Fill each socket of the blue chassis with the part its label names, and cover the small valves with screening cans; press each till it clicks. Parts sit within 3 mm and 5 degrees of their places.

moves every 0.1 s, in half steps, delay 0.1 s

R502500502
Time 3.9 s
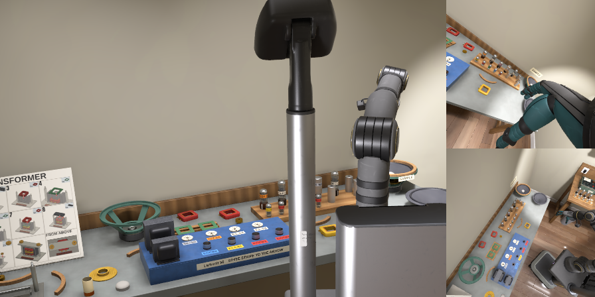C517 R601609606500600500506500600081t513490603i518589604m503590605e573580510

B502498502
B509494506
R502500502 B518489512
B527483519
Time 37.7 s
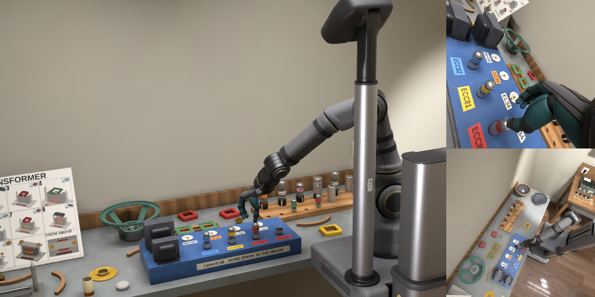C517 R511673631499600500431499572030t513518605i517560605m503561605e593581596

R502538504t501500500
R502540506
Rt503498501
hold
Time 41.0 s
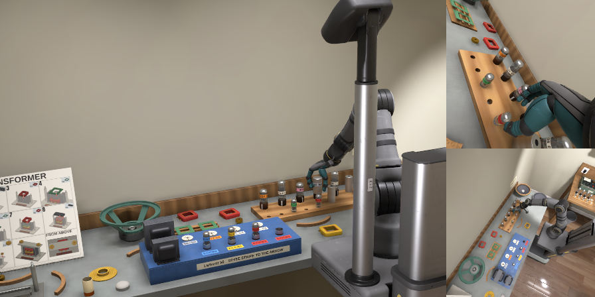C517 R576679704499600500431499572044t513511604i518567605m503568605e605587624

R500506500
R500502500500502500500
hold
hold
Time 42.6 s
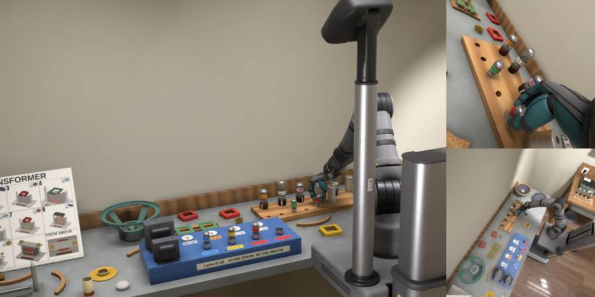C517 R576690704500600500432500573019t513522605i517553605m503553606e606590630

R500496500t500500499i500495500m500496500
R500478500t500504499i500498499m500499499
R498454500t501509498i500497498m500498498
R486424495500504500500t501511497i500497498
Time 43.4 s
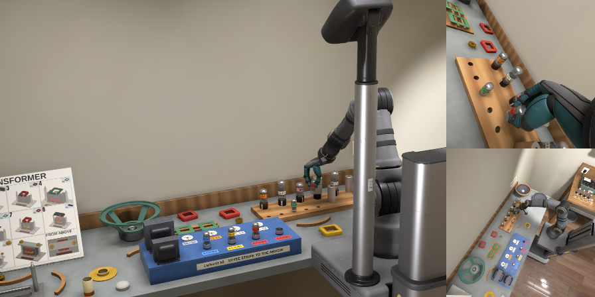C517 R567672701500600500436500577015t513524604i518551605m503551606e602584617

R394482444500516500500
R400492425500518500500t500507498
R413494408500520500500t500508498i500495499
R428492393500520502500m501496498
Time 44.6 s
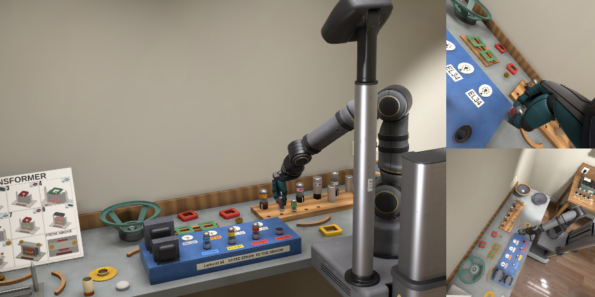C517 R536668644500600500465500594014t513524604i518550605m504551605e608580593

R482518417500508500500
R490526451
R494526478498502500500
R500522496
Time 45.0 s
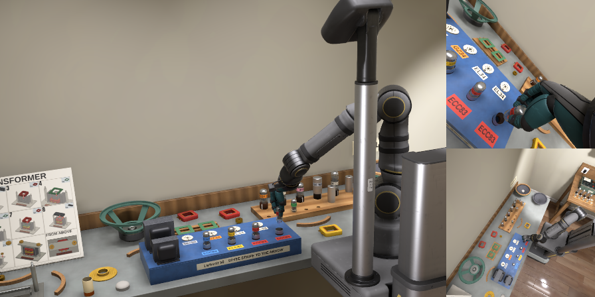C517 R533672633500600501468500595014t513524604i518550605m504551605e607580593

R500514502
hold
hold
R502500502t501508498
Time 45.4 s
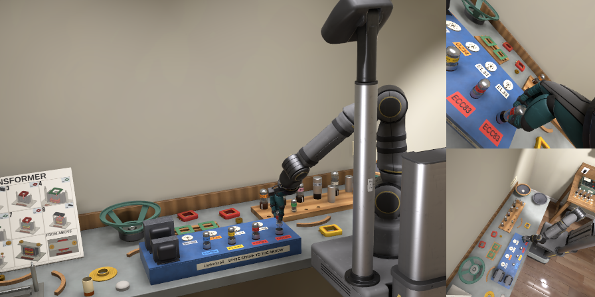C517 R533673633500600500468500595014t513524604i518550605m504551605e605580593

hold
hold
R498506504500500498500
R498512504t501507499i499496499m500497499
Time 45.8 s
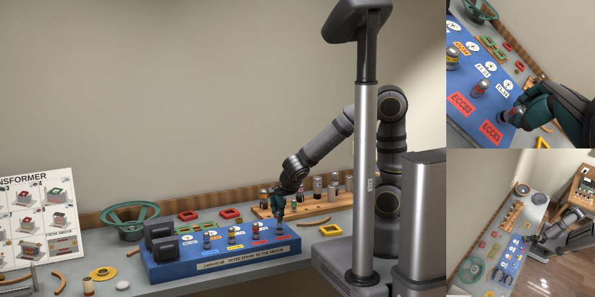C517 R533674633501600500468500595014t513524604i518550605m504551605e605580594

R498514504500500496500t501506499i499497499
R500512502
R500512502
R500512502
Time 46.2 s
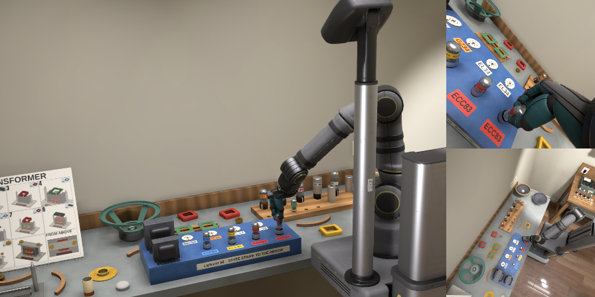C517 R533676633503600500468501595015t514523605i518551605m504551605e602580595

R500514502
R502514502
R502510502
hold
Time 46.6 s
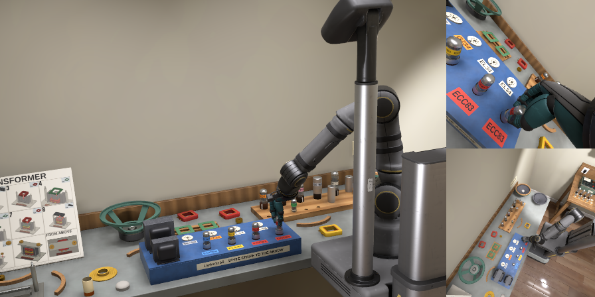C517 R533679633502600500468501595015t514523605i518551605m504551605e601580595

hold
hold
R500502502t500505499i500497499m500498499
R500504502t500502500i500499500m500499500
Rt500499500i500501500m500501500
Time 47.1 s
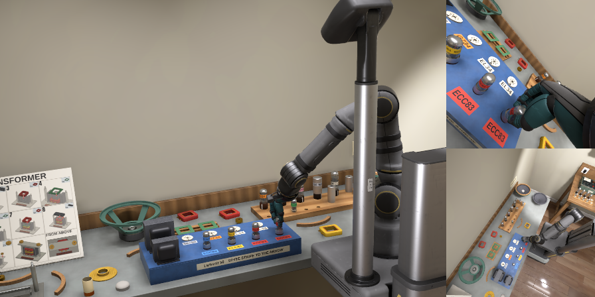C517 R533679633502600500468501595015t514523605i518551605m503551605e600580595

Rt500499500i500502500
Rt500498500i500502500m500502500
R502496500t500498500i500503500m500503500
R502478502500500502500t500495500i500507500m500507500
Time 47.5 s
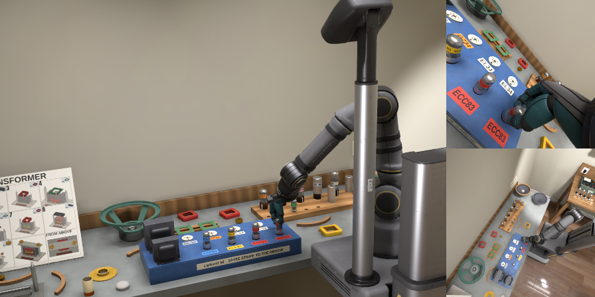C517 R533679633502600500468501595020t513521605i518553605m503554606e600580595

R502460502500500504500t500496500i500507500m500507500
R501452510t500498500
R499458518500500504500
R496476528
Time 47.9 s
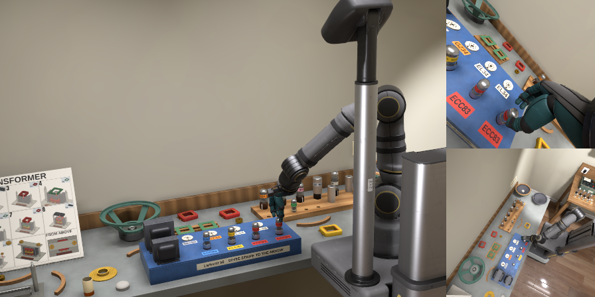C517 R533673634501600500468500595030t513518605i518560605m503560606e604580594

R494492530t499500500
R496508522
R499518512
R500524506
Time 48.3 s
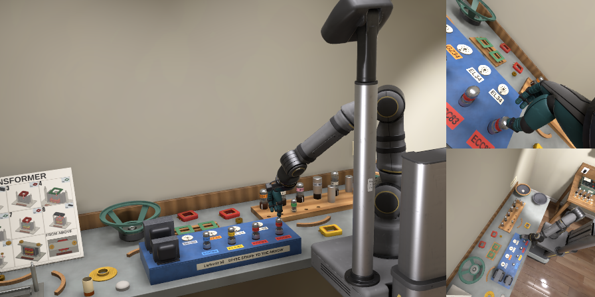C517 R532673638500600500468500595030t513518605i518560605m503560606e604580594

R502526502
R502532502
R502536502t501501500
R502538504t502501500
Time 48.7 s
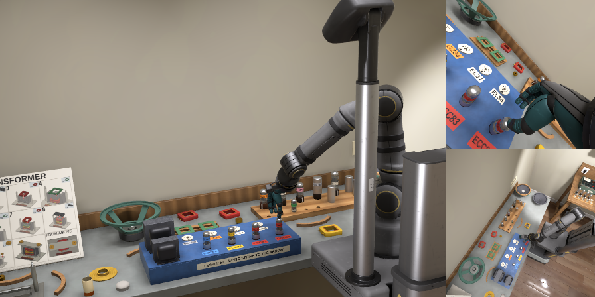C517 R531673638499600499468501595030t511518604i518560605m503560606e602580595

R504536504502502498500
Rt504501502
R496502504500500500500t504500502i500501500m500501500
Rt505499503
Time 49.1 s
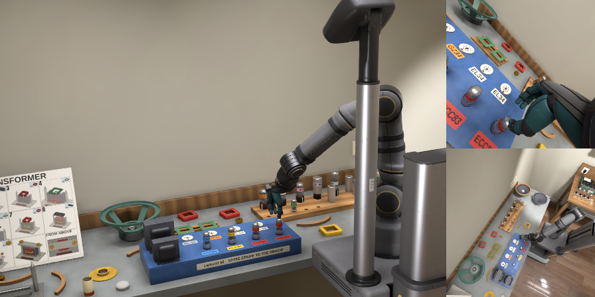C517 R531674638500600496468503595030t510518603i518560605m503561606e602580595

Rt505499502
hold
Rt505500501
R502504500
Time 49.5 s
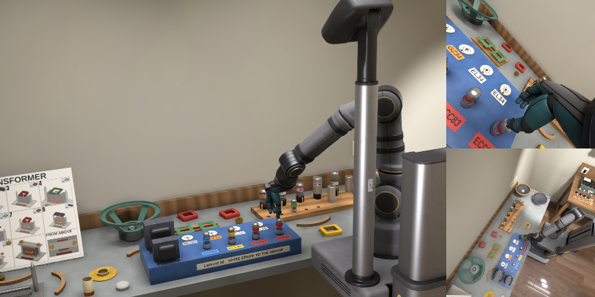C517 R531673638499600497468503595032t513517605i518561606m503561606e603580595

R502500502t504500500
hold
R502498502t502502500i500498500m500498500
R500488506t501496500i500504500m500504500
R497474514500498500500t500489499i500510500m500510500
R491466541500494500500t498486499i500514500m500513500
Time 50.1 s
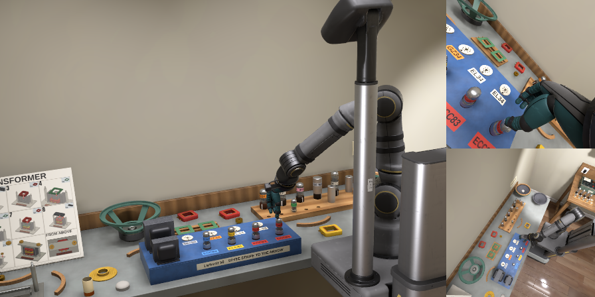C517 R531672639499600498468502595034t516516605i518563606m503563606e604580595

R481472574500486500500t497490499
R473482604500478500500
R471490620500472500500
R477494628502468500500
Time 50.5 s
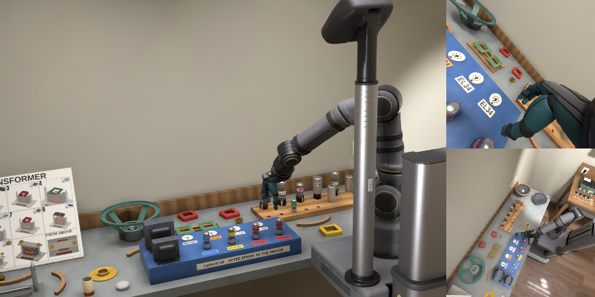C517 R527668651500600497459503591057t513504604i518575606m503574606e599580599

R490496633502466502500
R510496634504464502500
R531494630502464502500
R555494620502462502500
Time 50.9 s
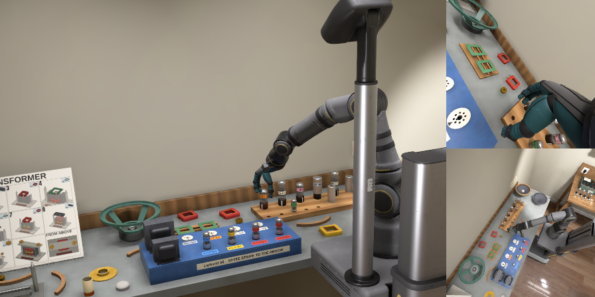C517 R526667674500600498441502581058t513504604i518575606m503574606e593583609

R572496611502460502500
R587496600504460502500
R599496591504460502500
R604494585502460502500
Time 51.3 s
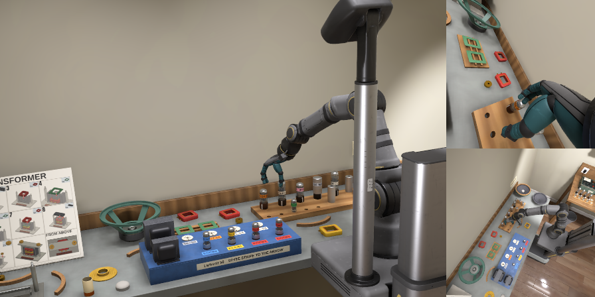C517 R538666694500600499424501565058t513504604i518575606m503574606e599586621

R608494582502462500500
R608496582502464500500
R608498580502464500500
R606498581500466500500
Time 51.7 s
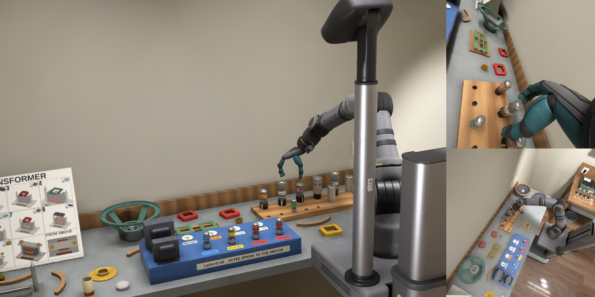C517 R557665708500600500411500546058t513504604i518575606m503574606e608592632

R606500581502468500500
R596508573502474500500
R581518560502480500500
R555526540500488500500
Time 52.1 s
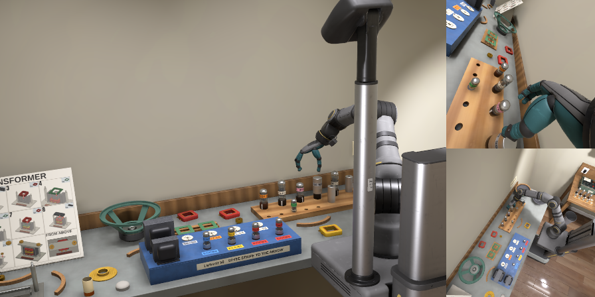C517 R575666722500600501404500528058t513504604i518575606m503574606e614603643

R528528520
R509524507
R500516502
hold
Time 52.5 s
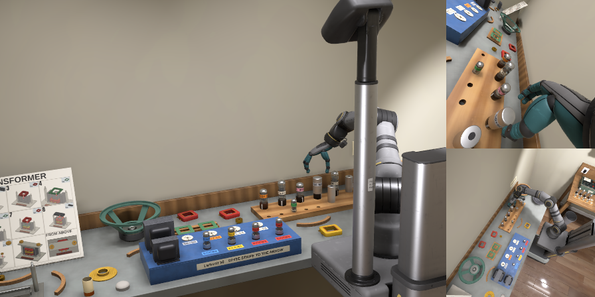C517 R580671726500600500403500525058t513504604i518575606m503574606e615607647

hold
R500500500
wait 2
R500522498t500505500i500498500m500497500
R500544498t500506500i500496500m500495500
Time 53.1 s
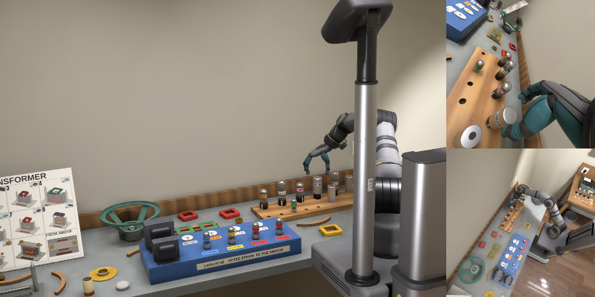C517 R580671726500600500403500525058t513504604i518575606m503574606e615607647

R500556498t500506500i500496500m500495500
R500550500t500505500i500496500m500495500
R500532500500500498500t500505500i500496500m500494500
Ri500495500m500494499
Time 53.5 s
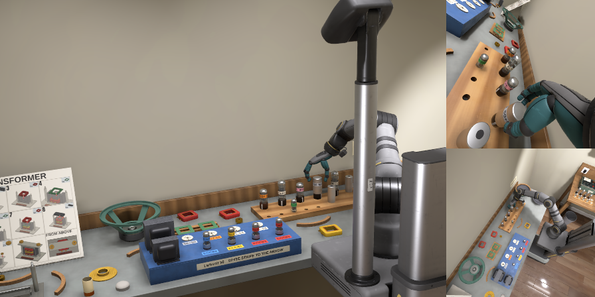C517 R580680726500600500403500525046t513511604i518570606m503568606e616610648

Rt500504500i500495500m500494499
R500500500500500500500t500504500i500495500m500494500
Ri500495500
Rt500504500i500494500m500495500
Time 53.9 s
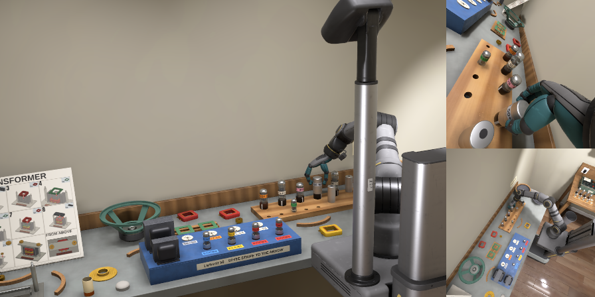C517 R579681726500600500403500525034t513515604i518564606m503561605e616610649

Rt499501500i500494500m500500499
Rt499499500i500494500m500501500
Ri500494500
R502496500t500504500i500498500m500498500
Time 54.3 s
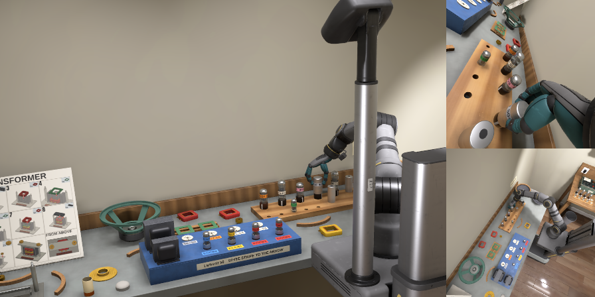C517 R579681726500600500403500525032t513515605i518558606m503560605e616610649

R502476500t501507499i500498499
R500452500i500499499
R496416496500502500500t501506499i500497499m500497499
R487394491500506500500t501506499i500495499
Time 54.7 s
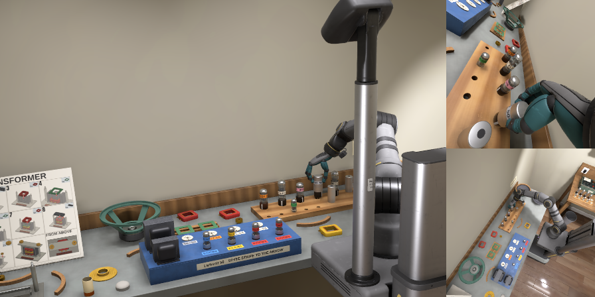C517 R579676726500600500403500525030t513517604i518558606m503560606e615608647

R470382480500508500500t500507499
R452390467500510500500t500508499i499494499
R426416453500512500500t500509499
R408444443500512500500m500496499
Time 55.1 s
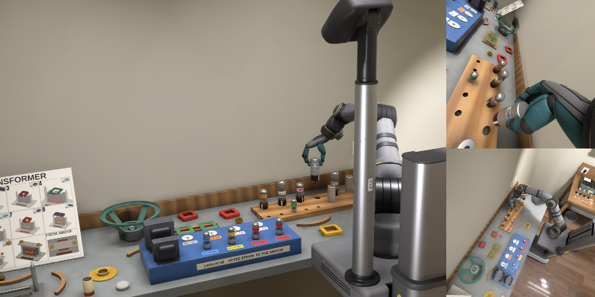C517 R574657722501600500405500530029t513517604i518557606m503559605e611598639

R397472435500512500500
R393490432498512502500t501509498i500494498
R391502430498514502500
R391506430500514502500
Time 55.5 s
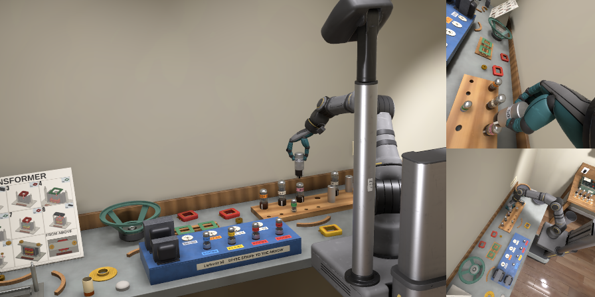C517 R555652710500600500407500537029t513517605i518557605m503559605e605590630

R391508430500514500500
R391506430500516500500
R391506430500516500500
R391506430500516500500
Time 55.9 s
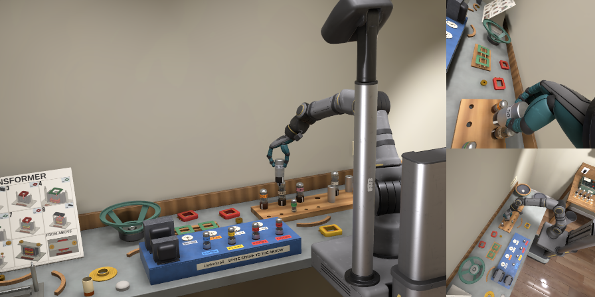C517 R536654698500600500411500546029t513517604i518557605m503559605e599587623

R393506430500514500500
R391506430500514500500
R393506430500516502500
R393506430500516502500
